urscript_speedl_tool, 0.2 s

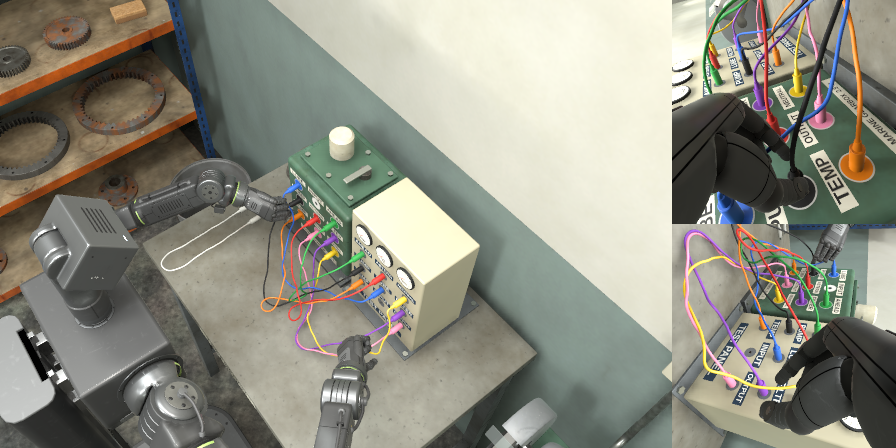R 54 1257 570, 63 69 36, -49 -1 87, 9, tips 13 24 105, 12 55 106, 5 36 62, -8 34 55, -18 33 50. L -141 1320 1007, 71 50 50, -58 0 82, 10, tips 13 -24 104, 13 -55 105, 6 -37 63, -9 -34 55, -18 -33 50. Base. Camera 1464, -1 81 59, 100 1 0

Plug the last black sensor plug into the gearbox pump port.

speedl(in_tool([0.000, 0.000, 0.000, 0.00, 0.00, 0.00]), a=5) # right
rq_move(226) # right
set_thumb([0.000, 0.000, 0.000]) # right
set_index([0.000, 0.000, 0.000]) # right
set_middle([0.000, 0.000, 0.000]) # right
set_ring([0.000, 0.000, 0.000]) # right
set_little([0.000, 0.000, 0.000]) # right
speedl(in_tool([0.000, 0.000, 0.000, 0.00, 0.00, 0.00]), a=5) # left
rq_move(224) # left
set_thumb([0.000, 0.000, 0.000]) # left
set_index([0.000, 0.000, 0.000]) # left
set_middle([0.000, 0.000, 0.000]) # left
set_ring([0.000, 0.000, 0.000]) # left
set_little([0.000, 0.000, 0.000]) # left
set_base([0.000, 0.000, 0.00])
